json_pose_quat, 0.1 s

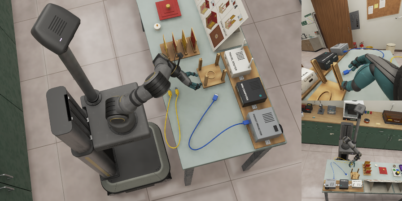R 473 103 107, 80 2 -60, 3 -100 0, 40, tips 12 13 104, 20 66 105, 6 66 105. Base. Camera 193 -569 1705, 1 37 -93, 97 -24 -8
{"arm": {"position": [0.473, 0.103, 0.107], "rotation": [0.006, -0.894, -0.013, -0.447], "gripper": 0.040, "thumb": [0.012, 0.013, 0.104], "index": [0.020, 0.066, 0.105], "middle": [0.006, 0.066, 0.105]}, "base": [0.000, 0.000, 0.000]}

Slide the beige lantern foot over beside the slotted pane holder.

{"arm": {"position": [0.476, 0.103, 0.104], "rotation": [0.007, -0.890, -0.013, -0.455], "gripper": 0.031, "thumb": [0.012, 0.018, 0.104], "index": [0.020, 0.061, 0.105], "middle": [0.006, 0.061, 0.105]}}
